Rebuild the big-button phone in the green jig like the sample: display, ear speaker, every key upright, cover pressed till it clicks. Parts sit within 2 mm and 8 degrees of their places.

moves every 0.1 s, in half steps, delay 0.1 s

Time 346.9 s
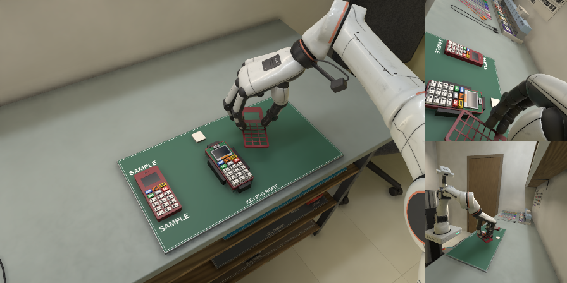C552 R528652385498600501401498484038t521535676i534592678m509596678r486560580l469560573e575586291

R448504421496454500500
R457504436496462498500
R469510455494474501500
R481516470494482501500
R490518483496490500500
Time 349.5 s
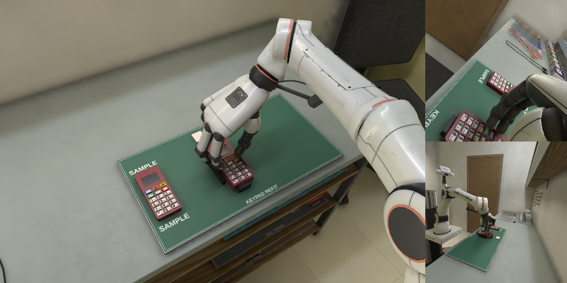C552 R516659366499600499414499449038t521535676i534592678m509596678r486560580l469560573e569585289

R502500500
R502500500
hold
hold
Rr500501500
R502498500t500503499i500500499m500498499r500500502l501499502
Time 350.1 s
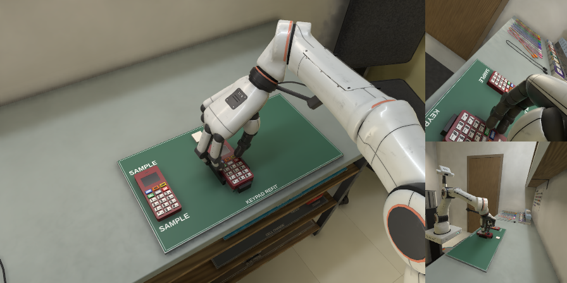C552 R516660366499600499414499449038t521535676i534592678m509596678r486560580l469560573e569585290

R504498500t500501500i500504500m500501500r500499505l501498505
Rt500499500i500506500m500503500r500497511l501498506
R504500502i500506500r500498506l501497509
R504504502
R504508500r500500503l501498504
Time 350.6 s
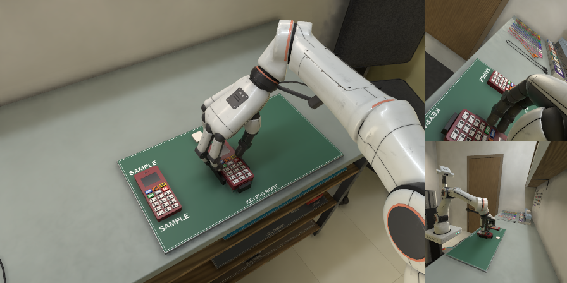C552 R516660367499600499414499449043t521535676i534599678m509599678r486558589l470556583e569586290

R502512498l500500502
R502516498t500498501r500500503
R502520498r500500503
R502522500
R502522500t500498501
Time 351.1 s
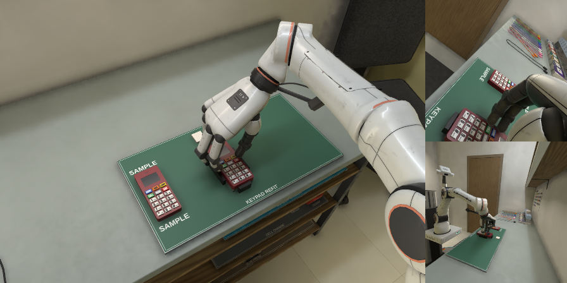C552 R516661367499600500414499449043t521535676i534599678m509599678r486557594l469556585e569585290

hold
Rt500497501
hold
hold
Rt500496501
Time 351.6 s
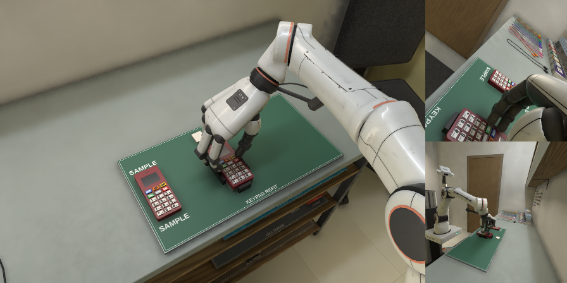C552 R516661367499600500414499449043t521535677i534599678m509599678r486557594l469556585e569585289

R504518500t500490501i500506501m500506501
R504506500t500483501i500512501m500513501
R502496500t500482500i500513500m500515501
R500486498t500493499i500506499
R502478498t500502499i500500499m500500499
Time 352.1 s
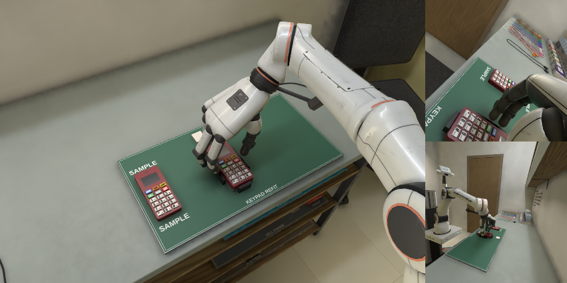C552 R516660367499600499414499449074t521518677i534612678m509614678r486557594l469556585e569586290

R502474498t500505500i500498500m500496500
R502464500t500504500i500498500m500496500
R504450504
R511438513
R518432522
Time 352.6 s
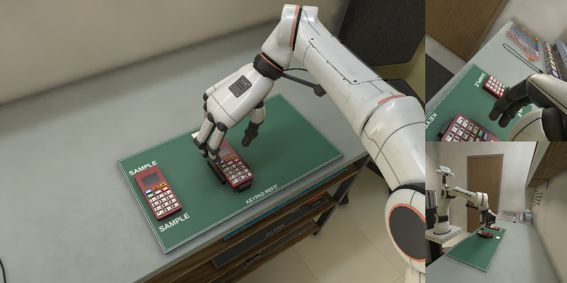C552 R517649368499600499414499449066t521523677i534610678m509610678r486557594l469556585e570586290

R525436530
R530446537
R532458541
R530472541
R525486534
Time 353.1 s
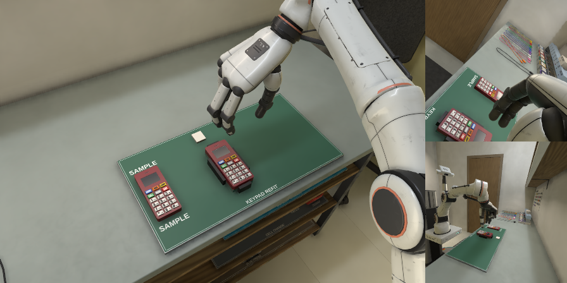C552 R525635378498600499414498449066t521523677i534610678m509610678r486557594l469556585e571596302

R518496524
R509500513
hold
R502500498
hold
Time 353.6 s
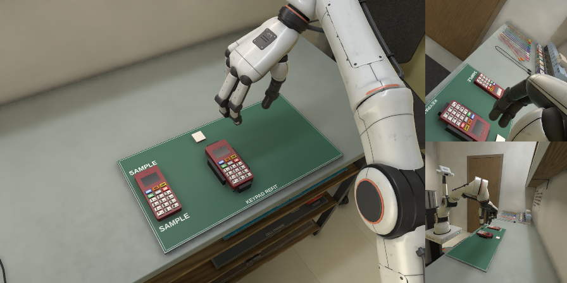C552 R527635382499600499414498449066t521523677i534609678m509610678r486557594l469556585e571602307

hold
hold
hold
hold
hold
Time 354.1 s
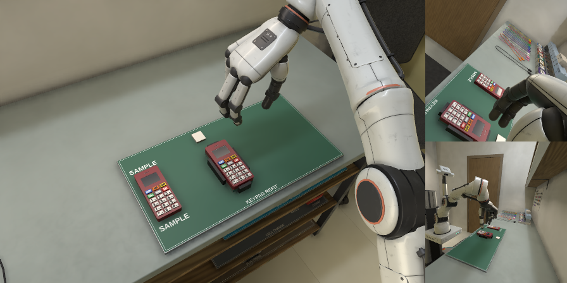C552 R527635382499600499414499449066t521523677i534609678m509610678r486557594l469556585e571602307

hold
hold
hold
hold
hold
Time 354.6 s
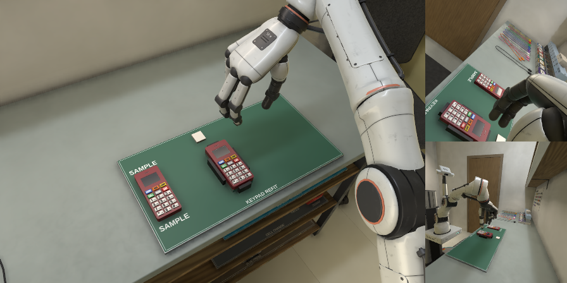C552 R527635382499600499414499449066t521523677i534609678m509610678r486557594l469556585e571602307

done
